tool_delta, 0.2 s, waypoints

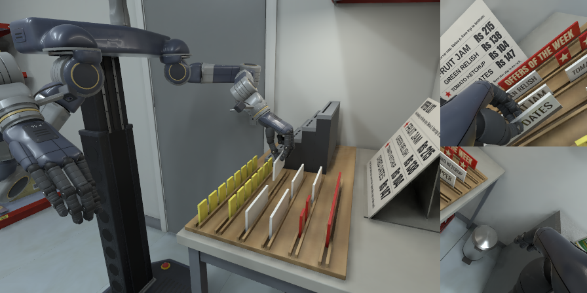R -258 203 383, 0 100 0, 88 0 -47, 96, tips 15 -12 123, 21 106 124, 4 106 125, -13 107 122, -28 104 102. L 178 266 754, 6 100 -3, -88 7 48, 1, tips 16 -39 125, 24 -56 125, 7 -54 126, -10 -40 63, -21 -39 57. Base. Camera 378, -1 29 96, 100 3 0

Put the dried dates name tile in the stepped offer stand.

R500500500 L485523469501500500499t501486495i499506498m499509496r500500497l500500498 B500500500
